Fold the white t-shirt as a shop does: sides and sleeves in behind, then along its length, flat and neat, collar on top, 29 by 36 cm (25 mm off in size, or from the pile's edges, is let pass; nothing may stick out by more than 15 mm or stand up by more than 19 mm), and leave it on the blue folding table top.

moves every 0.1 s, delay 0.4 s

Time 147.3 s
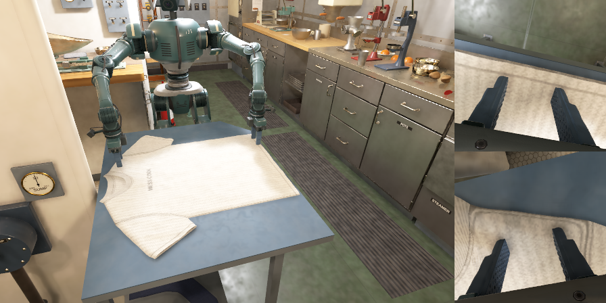C531 R386663496500600500472500596050e363580562 L535663539500600500528500404050e534575607

R500503500 L500502500
R500504500 L500504500
R500503500 L500504500
R500503500 L500503500
R500504500 L500503500
R500504501 L500503500
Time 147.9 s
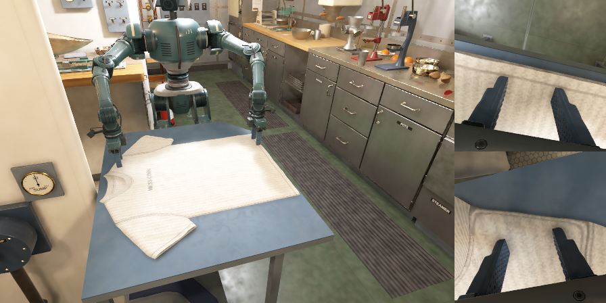C531 R386664496500600500472500596050e363581562 L535663539500600500528500404050e533576607

R500503501 L501503500
R499503500 L500504500
R500504500 L500504500
L500504500
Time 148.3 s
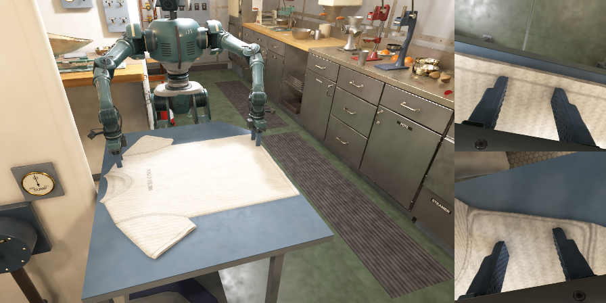C531 R386665496500600500472500596050e364582562 L535665539500600500528500404050e533577607

L500504499
L500504499
L500504500
hold
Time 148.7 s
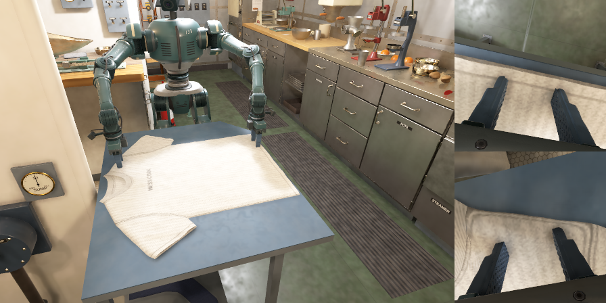C531 R386665496500600499472501596050e364582562 L535666539500600500528500404050e532578606

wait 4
R500504501501500500496 L500504500500500500496
hold
L500504500500500500497
R499504501501500500497
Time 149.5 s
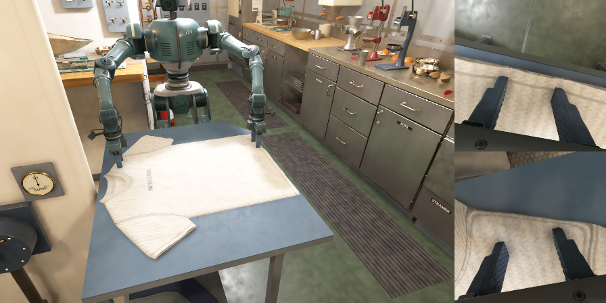C531 R386665496500600499472501596050e364582562 L535667539500600500528500404050e532579606

hold
hold
R499504501500500501497 L500504501500500500497
L500504501500500500496
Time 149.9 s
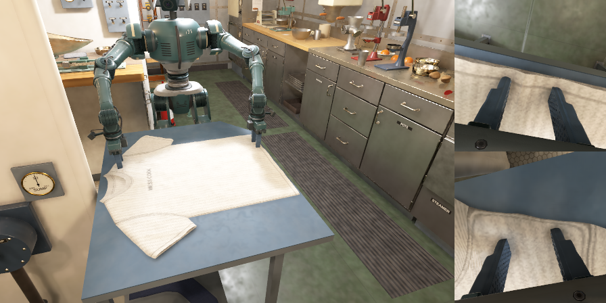C531 R386665496501600500472500596044e364583562 L535667539500600500528500404044e532579606

hold
hold
R499504500501500500497 L500504500501500500497
L500504500501500500496
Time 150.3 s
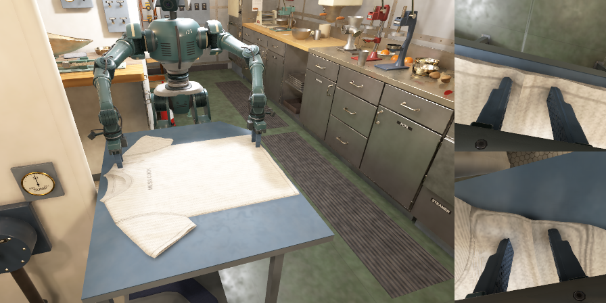C531 R386665496500600499472501596041e364582562 L535667539500600499528499404040e532579606

hold
hold
R499504501501500501496 L500504501500500500497
hold
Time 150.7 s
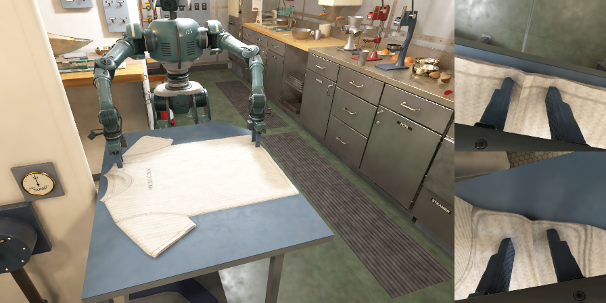C531 R386665496501600500472501596038e364583562 L535667539500600500528500404036e532579606

hold
hold
R499504501500500500496 L500505500501500500497
hold
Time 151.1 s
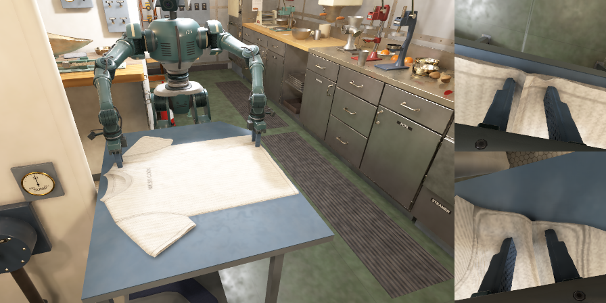C531 R386665496500600500472500596034e365583562 L535667539500600500528500404033e532579606

L500504501500500500500
hold
hold
hold
hold
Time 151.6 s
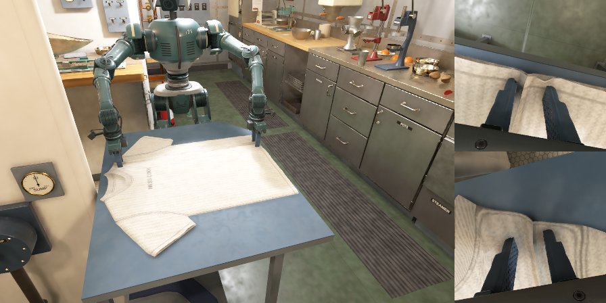C531 R386665496501600499472501596030e364582562 L535667539500600500528500404031e532579606

hold
R499505501
hold
hold
R499504501
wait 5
R499505501
hold
hold
hold
R499504501 L500505501
hold
hold
L500504501
hold
R499505501
hold
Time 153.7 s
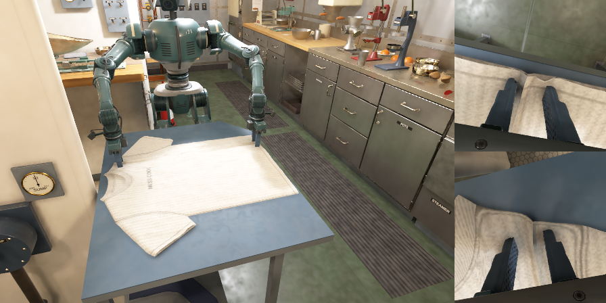C531 R386665496501600499472501596030e364582562 L535667539500600500528499404031e532579606

R499504501
hold
hold
hold
hold
hold
R499505501
hold
hold
L500505501
R499504501
hold
L500504501
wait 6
R499505501
hold
hold
R499504501501500501496 L500505501501500500496
hold
L500504501
R500505500501500500497 L500504501500500500497
hold
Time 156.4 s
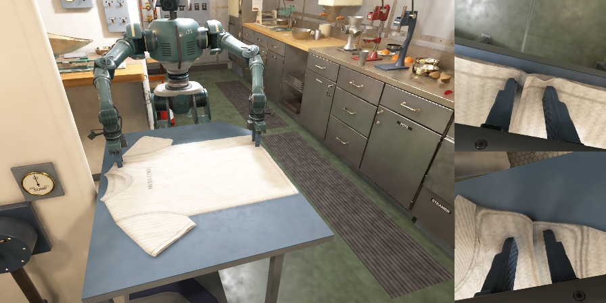C531 R386665496501600499472501596030e364582562 L535667539500600500528500404031e532579606

R499504501
R499504501500500501497 L500504500501500500497
hold
hold
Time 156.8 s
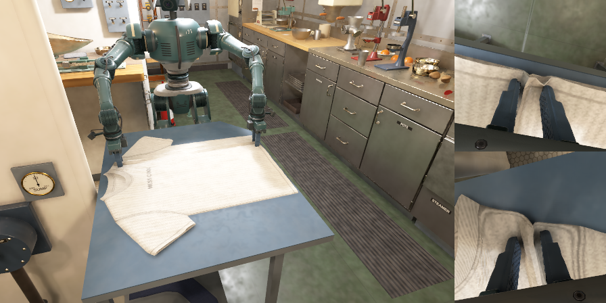C531 R386665496501600500473500596024e365583562 L535667539500600499528499404024e532579606

R500504501501500500500
R500504501501500500497 L500505501500500500497
hold
R499505501 L500504501
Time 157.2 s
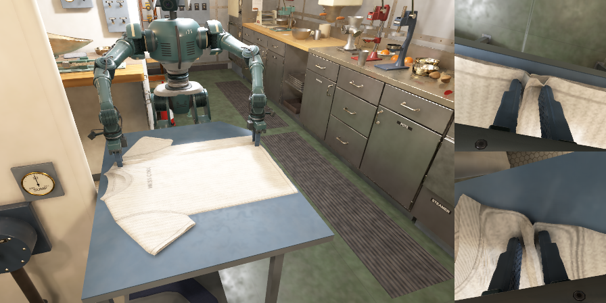C531 R386665496500600499473501596021e364582562 L535667539500600500528500404021e532579606

hold
R499504501501500500496 L500504501501500500496
hold
R499504501500500501497 L500504500500500500497
hold
